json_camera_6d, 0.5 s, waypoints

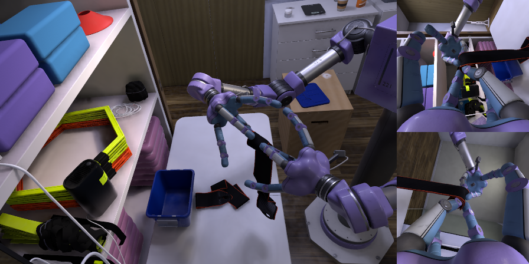R 157 7 799, 55 63 -55, -58 -19 -79, 0, tips 0 -11 182, 117 0 177, 0 9 183, -122 0 175. L 196 49 745, -51 -40 76, 76 22 62, 0, tips 0 11 182, 116 0 177, 1 -8 183, -116 0 177. Camera 1140, -15 -71 -69
{"right": {"position": [0.157, 0.007, 0.799], "rotation": [0.605, -0.753, -0.258, -0.577, -0.192, -0.794], "gripper": 0.000, "thumb": [0.000, -0.011, 0.182], "index": [0.117, 0.000, 0.177], "middle": [0.000, 0.009, 0.183], "ring": [-0.122, 0.000, 0.175]}, "left": {"position": [0.196, 0.049, 0.745], "rotation": [0.416, -0.889, -0.193, 0.756, 0.220, 0.616], "gripper": 0.000, "thumb": [0.000, 0.011, 0.182], "index": [0.116, 0.000, 0.177], "middle": [0.001, -0.008, 0.183], "ring": [-0.116, 0.000, 0.177]}}

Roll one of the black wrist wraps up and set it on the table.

{"right": {"position": [0.153, 0.018, 0.806], "rotation": [-0.059, -0.550, -0.833, -0.831, 0.490, -0.264], "gripper": 0.000, "thumb": [0.000, 0.004, 0.174], "index": [0.115, 0.000, 0.177], "middle": [0.000, -0.010, 0.174], "ring": [-0.129, 0.000, 0.170]}, "left": {"position": [0.195, 0.063, 0.754], "rotation": [-0.384, -0.728, -0.568, 0.780, -0.585, 0.223], "gripper": 0.000, "thumb": [0.000, -0.004, 0.174], "index": [0.116, 0.000, 0.177], "middle": [0.000, 0.010, 0.174], "ring": [-0.115, 0.000, 0.177]}}
